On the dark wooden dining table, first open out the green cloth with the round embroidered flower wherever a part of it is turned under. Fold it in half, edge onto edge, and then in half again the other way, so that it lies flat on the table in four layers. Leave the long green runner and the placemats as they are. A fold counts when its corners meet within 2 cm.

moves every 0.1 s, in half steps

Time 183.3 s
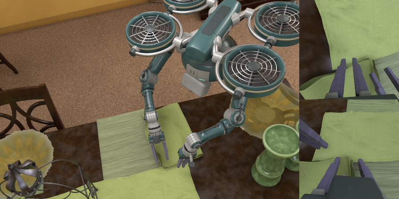C554 R473867412512573433401504488046e464812506 L496871403470595490406469488016e564811434

R491488516498500514500
hold
hold
hold
R497484506 L506484503
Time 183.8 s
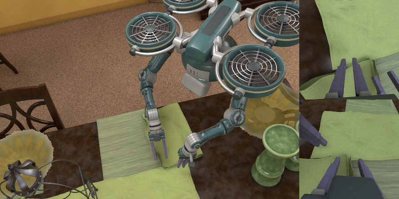C554 R472866413509573432401500488046e462812508 L496871403470595490406469488016e564811434

R492464512500500500514 L511466505500500500540
R482440522 L526444508500500500540
R474426533 L539430512500500500540
R465416546 L554420515500500500540
R458412556 L563418521501500499540
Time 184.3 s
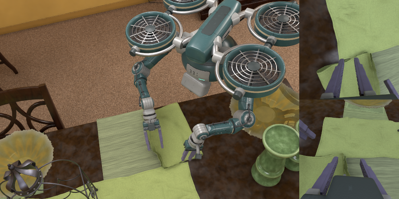C554 R466849421508573432401500488060e454807516 L506854406470595490406469488030e574810430

R454416564 L569422521501500499535
R452424565 L571428520
R458442559 L566446521
R465456549 L557460518
R473472538 L543476513
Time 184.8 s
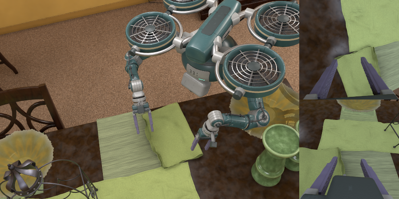C554 R456834435508573432401500488060e446798531 L520840410470595490406469488060e588806427

R481484526 L530486509
R489494514 L514494505
R496498504 L504498501
L500500500
hold
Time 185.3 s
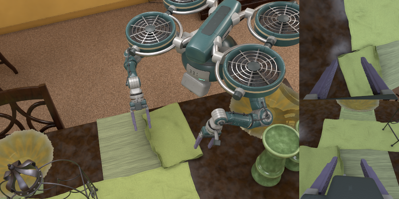C554 R454832439509573432401500488060e445796534 L524838412470595490406469488060e591805427

hold
hold
hold
hold
hold
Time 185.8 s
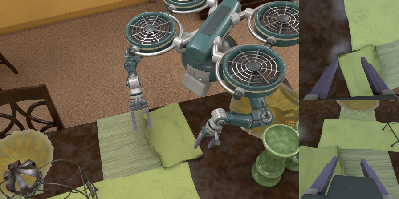C554 R454832439508573432401500488060e445796534 L524838412470595490406469488060e591805427

done
